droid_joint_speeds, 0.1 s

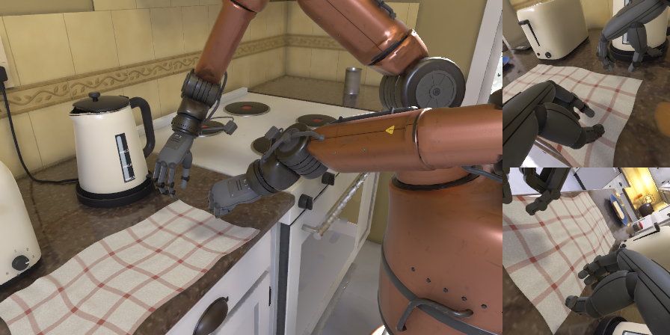R joints 54 26 -27 107 72 46 -140, 247 -576 977, 2 -6 -100, 100 8 2, 28, tips 13 19 105, 18 59 105, 3 60 105, -10 60 102. L joints -31 91 49 81 -121 31 109, 253 -450 977, -37 -43 -83, -76 65 0, 6, tips 13 -25 104, 13 -51 104, 5 -37 62, -8 -34 55. Torso joints 203. Camera 740 -81 1353, -76 -48 -43, -53 85 0

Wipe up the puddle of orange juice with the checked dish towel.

[0.00, 0.01, 0.00, -0.01, 0.00, 0.01, 0.00, 0.65, 0.000, 0.000, 0.000, 0.000, 0.000, 0.000, 0.000, 0.000, 0.000, 0.000, 0.000, 0.000, -0.01, 0.00, 0.00, -0.01, 0.01, 0.00, -0.01, 0.93, -0.017, 0.060, 0.023, -0.017, -0.071, 0.022, 0.000, 0.000, 0.013, 0.002, 0.000, 0.017, 0.000]
